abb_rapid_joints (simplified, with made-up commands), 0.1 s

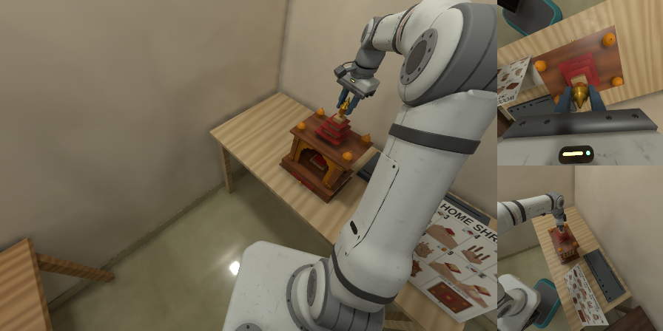R joints 1 25 86 0 69 47, 622 -6 394, 0 0 -100, 74 67 0, 32. Torso joints 537. Base. Camera -5 169 819, 57 15 -81, 26 -97 0
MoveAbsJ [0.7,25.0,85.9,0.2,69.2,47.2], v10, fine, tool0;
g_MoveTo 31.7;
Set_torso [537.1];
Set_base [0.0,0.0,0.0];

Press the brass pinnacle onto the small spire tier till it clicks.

MoveAbsJ [0.7,25.2,86.4,0.2,68.4,47.2], v40, fine, tool0;
g_MoveTo 0.0;
Set_base [-0.2,0.0,0.0];
